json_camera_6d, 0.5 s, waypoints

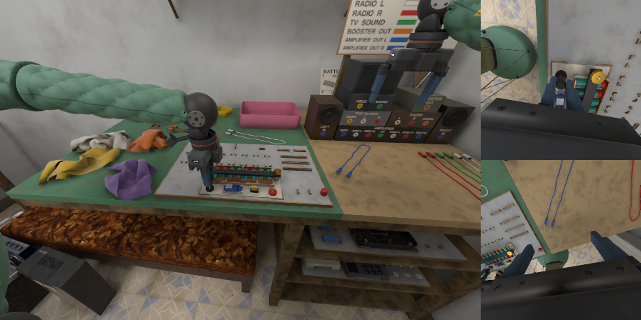R 437 -169 493, 0 82 57, 98 12 -17, 110. L -95 58 535, 0 82 58, 23 -56 79, 19. Base. Camera 1232, 0 -82 -57
{"right": {"position": [0.437, -0.169, 0.493], "rotation": [0.206, -0.559, 0.803, 0.979, 0.116, -0.171], "gripper": 0.110}, "left": {"position": [-0.095, 0.058, 0.535], "rotation": [-0.972, -0.132, 0.194, 0.235, -0.560, 0.795], "gripper": 0.019}, "base": [0.000, 0.000, 0.000]}

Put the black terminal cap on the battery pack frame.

{"right": {"position": [0.437, -0.169, 0.493], "rotation": [0.206, -0.560, 0.802, 0.979, 0.116, -0.171], "gripper": 0.110}, "left": {"position": [-0.096, 0.060, 0.537], "rotation": [-0.971, -0.133, 0.196, 0.237, -0.561, 0.793], "gripper": 0.000}, "base": [0.000, 0.000, 0.000]}
